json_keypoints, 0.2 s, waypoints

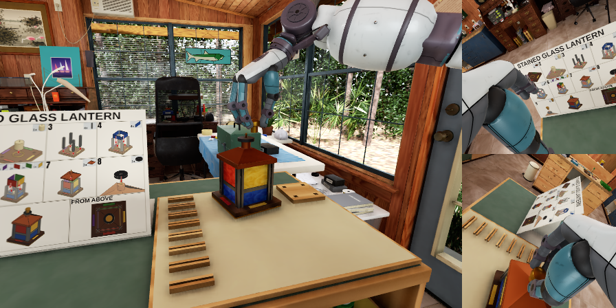R 768 -362 240, -1 1 -100, 38 93 1, 19, tips 22 36 153, 34 75 155, 9 76 154. L 740 171 348, 0 0 -100, -100 0 0, 119, tips 22 14 152, 30 -130 154, 6 -130 154. Base. Camera 319 20 311, 79 -55 -26, -57 -82 0
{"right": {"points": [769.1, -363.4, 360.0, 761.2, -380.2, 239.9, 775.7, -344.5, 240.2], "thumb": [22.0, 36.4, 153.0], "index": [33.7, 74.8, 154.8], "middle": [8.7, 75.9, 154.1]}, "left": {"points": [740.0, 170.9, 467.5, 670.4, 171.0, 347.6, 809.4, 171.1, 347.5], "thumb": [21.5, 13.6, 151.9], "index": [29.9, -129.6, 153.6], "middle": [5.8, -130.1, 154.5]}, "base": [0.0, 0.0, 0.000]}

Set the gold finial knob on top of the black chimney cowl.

{"right": {"points": [790.4, -360.2, 365.5, 786.7, -371.3, 245.5, 793.8, -348.8, 245.5], "thumb": [22.9, 49.2, 149.9], "index": [32.5, 69.1, 152.8], "middle": [8.3, 69.5, 151.4]}, "left": {"points": [739.6, 171.0, 467.6, 670.0, 171.0, 347.6, 809.0, 171.0, 347.5]}}
